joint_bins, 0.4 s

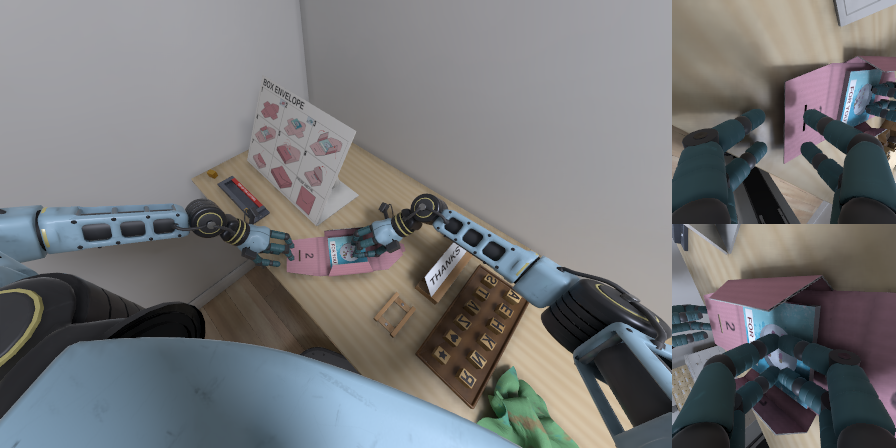R joints 58 21 -81 74 -76 62 -75, 432 59 20, -28 63 -72, 30 -66 -69, 0, tips 18 -10 130, 19 2 127, -19 2 127, -19 -11 131. L joints 88 93 -124 128 -89 34 -42, 345 250 32, 22 -50 -84, 35 -76 55, 34, tips 19 25 131, 19 -25 131, -19 -25 131, -19 25 131. Torso joints 677. Base. Camera 120 24 586, 54 18 -82, 31 -95 0

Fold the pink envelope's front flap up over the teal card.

130 130 129 132 128 130 131 0 128 127 128 128 128 128 128 128 128 128 127 128 127 125 128 129 123 126 134 79 128 128 128 128 128 128 128 128 128 128 128 128 128 128 128 128
